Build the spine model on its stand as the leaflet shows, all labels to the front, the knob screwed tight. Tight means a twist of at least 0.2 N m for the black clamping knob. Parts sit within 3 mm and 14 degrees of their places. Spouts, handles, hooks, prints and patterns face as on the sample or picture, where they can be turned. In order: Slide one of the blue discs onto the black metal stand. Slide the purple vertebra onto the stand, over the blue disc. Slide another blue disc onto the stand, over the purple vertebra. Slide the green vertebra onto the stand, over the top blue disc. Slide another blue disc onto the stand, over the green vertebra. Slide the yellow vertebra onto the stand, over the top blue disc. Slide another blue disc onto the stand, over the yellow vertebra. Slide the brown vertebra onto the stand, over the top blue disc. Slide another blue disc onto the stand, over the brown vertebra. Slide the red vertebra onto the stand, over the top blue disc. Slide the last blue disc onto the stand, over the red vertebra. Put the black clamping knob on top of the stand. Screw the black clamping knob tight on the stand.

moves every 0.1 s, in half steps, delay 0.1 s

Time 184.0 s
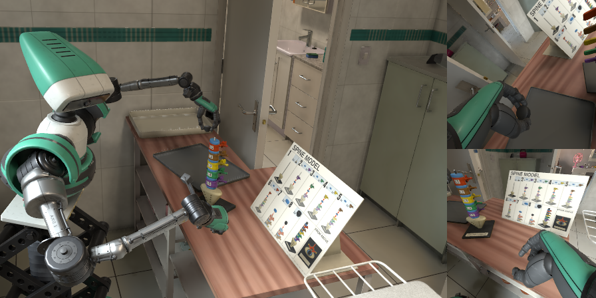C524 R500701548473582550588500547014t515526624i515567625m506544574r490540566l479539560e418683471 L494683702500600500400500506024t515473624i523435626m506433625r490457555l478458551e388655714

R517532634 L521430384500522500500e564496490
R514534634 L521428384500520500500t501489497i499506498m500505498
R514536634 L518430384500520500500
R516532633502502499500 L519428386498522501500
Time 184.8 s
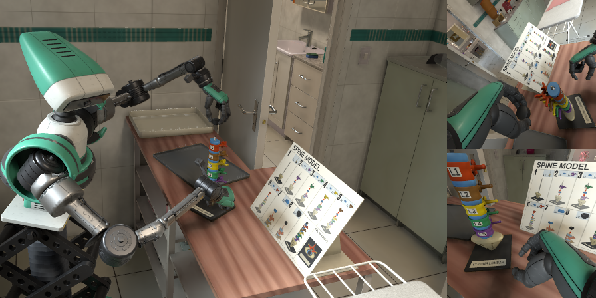C524 R507715603472582551588501547014t515526624i515567625m506544574r490540566l479539560e440694504 L502657654500600501406500534024t515473624i523435625m506433625r490457555l478458551e418653704

R511558601 L510510431t500488497e531500478
R507570571 L507514457500504500500t500489497
R505562539 L504506479t500488497
R501548517 L501504492t501489497
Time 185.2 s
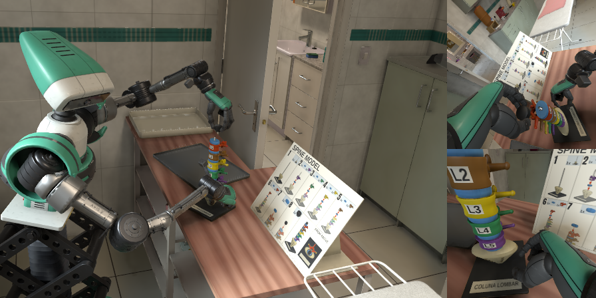C524 R509727622472582550588501547014t515526624i515567625m506544574r490540566l479539560e444696521 L504659642500600500408500540024t515473624i523435625m506433625r490457555l478458551e426652699

R502524503
hold
L498498501
hold
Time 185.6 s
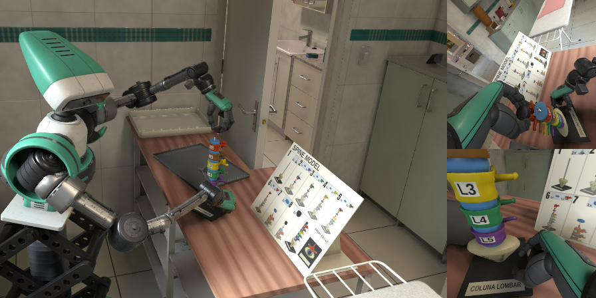C524 R509732623473582551589500546014t515526624i515567625m506544574r490540566l479539560e443698524 L504659641500600500408500540024t515473624i523435625m506433625r490457555l478458551e426652699

hold
R500500500
R500504500
R500508500
R500512500
R500514500
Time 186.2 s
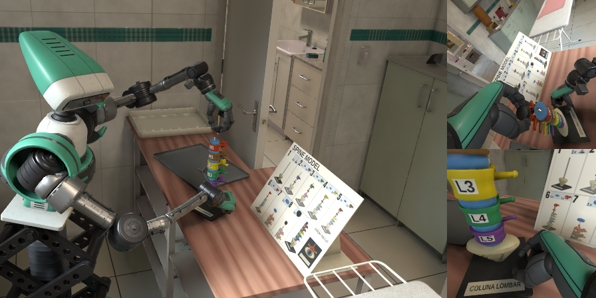C524 R509733623473582551589500546014t515526624i515567625m506544574r490540566l479539560e443698524 L504659641500600500408500540024t515473624i523435625m506433625r490457555l478458551e426652699

R499514498
R499514498
R500514500
R498518501
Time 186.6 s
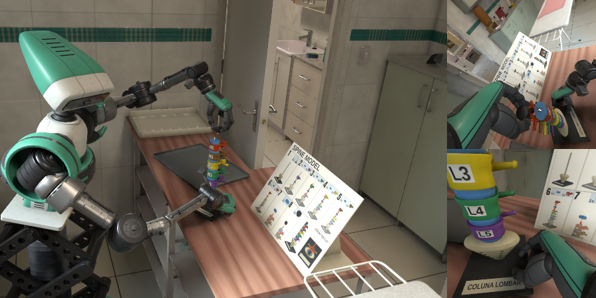C524 R509735623473582551589500546014t516527624i515567625m506544574r490540566l479539560e442699525 L504659641500600500408500540024t515473624i523435625m506433625r490457555l478458551e426652699

R498520501
Rt497500500
Ri499502500
hold
Rt496500501i499502501
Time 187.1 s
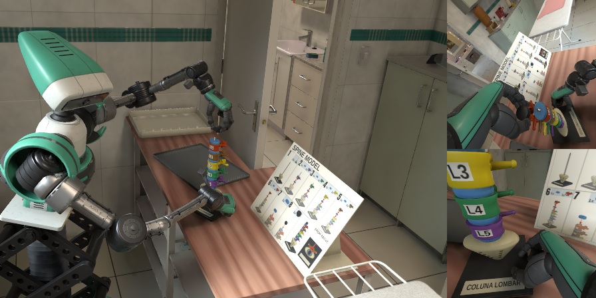C524 R509735623474581552589499546014t517526624i515566625m506544574r490540566l479539560e442699525 L504659641500600500408500540024t515473624i523435625m506433625r490457555l478458551e426652699

R498522501t496500500 L502500499
R498526501t498507499i501495499m500500498r500500498l500500499 L499500496
R497528500t498512497i501489497m500500497r500500497l500500497 L498502491
R496528501t498509498i501493498m500500497l501500497 L498502491
R497528500t497503499i500498500m500500497r500500497 L500502490
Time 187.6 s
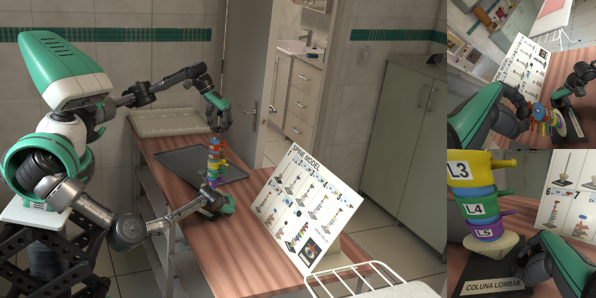C524 R509736623474581552589499546004t519533623i517560623m506544572r490540564l479539558e442699525 L503659640500600500408500540024t515473624i523435625m506433625r490457555l478458551e426652699

R496528498t496497500i499503501m500500497r500500497l500500498 L500500490
R496530498t496496501i499505502m500500497 L497500490
Rt496495501r499501498l500501499 L498502491
R496532498i498506502m500500501r499501500 L498502491
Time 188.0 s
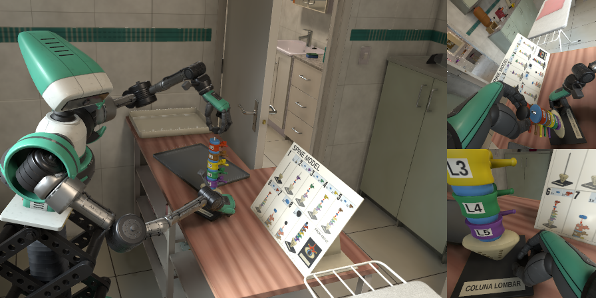C524 R510736623474581553589498546002t520534622i517558623m506544568r490541561l479540555e442700525 L502659637500600500408500540024t515473624i523435625m506433625r490457555l478458551e427652698

Ri498507502r500500501l500500501 L500502490
R496534498t495494502m500500502r500500502 L500502490
Rm500500502r500500502l500500502 L501504492
Ri498508502 L501508494
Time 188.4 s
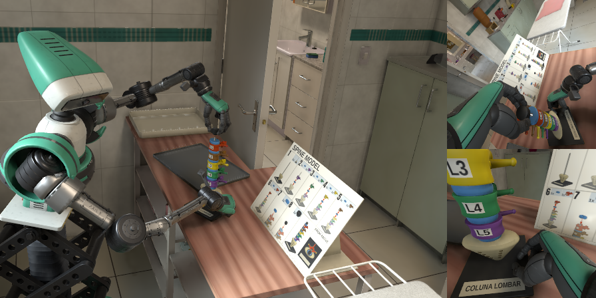C524 R510736623474581553589498546002t520534622i517558623m506544570r490541562l478540556e442700526 L501659635500600500408500540024t515473624i523435625m506433625r490457555l478458551e427652698

Rm500500502r500500501 L502512499
R496534498r500500501 L504512502
Rl501499501 L505512503
L506514501
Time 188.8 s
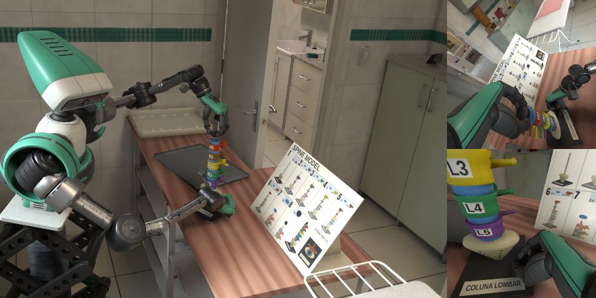C524 R510736623474581553589498546002t520534622i517559623m506544572r490541564l478540557e442700526 L501661635500600500408500540024t515473624i523435625m506433625r490457555l478458551e427653698

Rr500500501 L506514501
L504516502t501488497
Rm500500501 L505502503t502485496i499507498m500506498
hold
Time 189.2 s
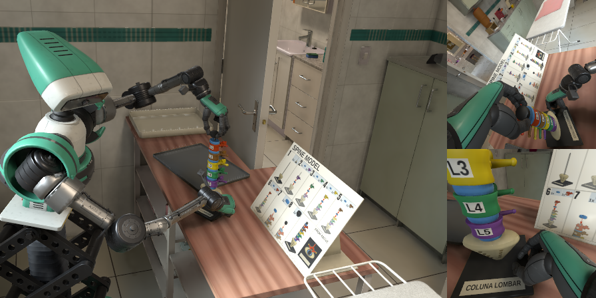C524 R510736623474581553589498546002t520535622i517559623m506544572r490541565l479539558e442700526 L501662634501600500408501540024t515473624i523435625m506434624r490457555l478458551e427653699

hold
hold
hold
hold
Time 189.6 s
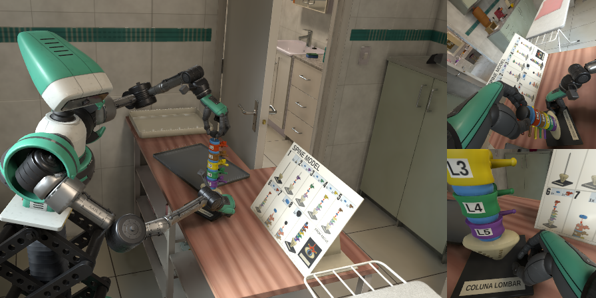C524 R510736623474581553589498546002t520535622i517559623m506544573r490541565l479539558e442700526 L501662635500600500408500540024t515473624i523435625m506433625r490457555l478458551e427653698

L506504501t501489498i500506499m501505499
L506508501
L504510502
L504514502t501488497i499506498
L504516502t501486497i499507498m499507498
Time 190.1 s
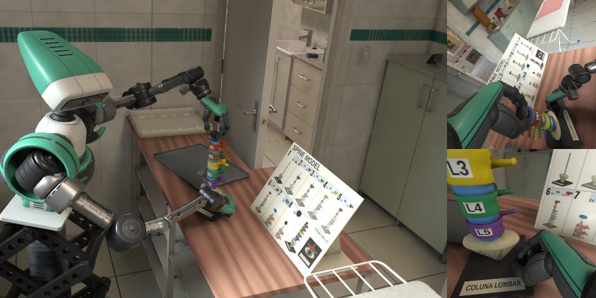C524 R510736623474581553589498546002t520535622i517559623m506544573r490541565l479539558e442700526 L501662634501600500408501540024t515473624i524435626m507433625r490457555l478458551e427653699

L505502503t501485496i498508498
Lt502484495m499508497
Li499509497
Lt502485496i499509497m500509497
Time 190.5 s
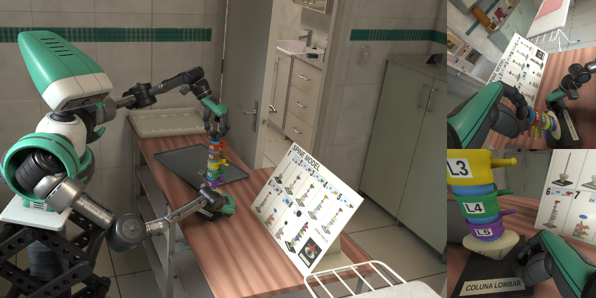C524 R510736623474581553589498546002t520534622i517559623m506544573r490541565l479539558e442700526 L501662635500600500408500540024t514472624i523435626m506433625r490457555l478458551e427653698

hold
hold
Lt502488497i499507498m500507498
L504500502t502490498i499506499m500506498
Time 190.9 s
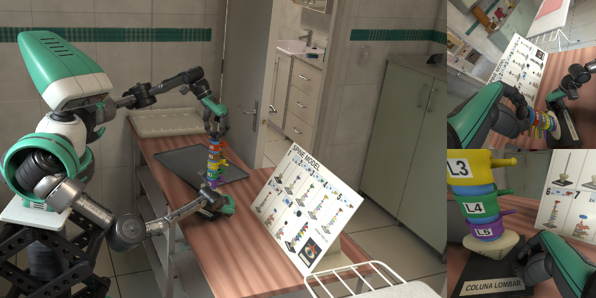C524 R510736623474581553589498546002t520534622i517559623m506544573r490541565l479539558e442700526 L501662635500600500408500540024t515472624i524435625m506433625r490457555l478458551e427653698

L504498502
L507500502
L507504502
L507508502
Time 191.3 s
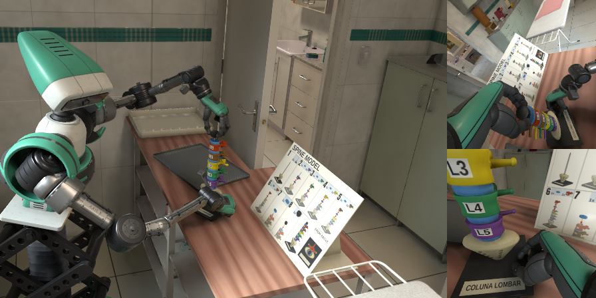C524 R510736623474581553589498546002t520534622i517559623m506544573r490541565l479539558e442700526 L501662635500600500408500540024t515473624i524435626m506433625r490457555l478458551e427653698

L505508503
L505508503
L504508502
L504510502
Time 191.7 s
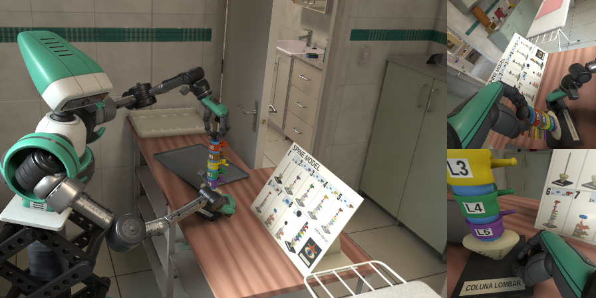C524 R510736623474581553589498546002t520534622i517559623m506544573r490541565l479539558e442700526 L501663635500600500408500540024t515473624i524435626m506433625r490457555l478458551e427654698

L504510502
L506510501
L504508502
L504508502
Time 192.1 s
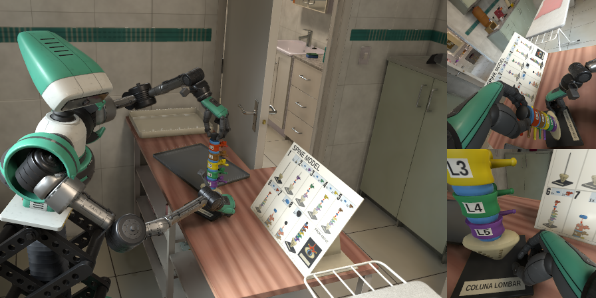C524 R510736623474581553589498546002t520534622i517559623m506544573r490541565l479539558e442700526 L501664635500600500408500540024t515473624i524435626m506433625r490457555l478458551e427654699

Lt501487497i499507498
Lt502485496m500507497
Lt502484495i499508497m500508497
L506504501498502501500
L506504501498516501500
L506504501500534500500
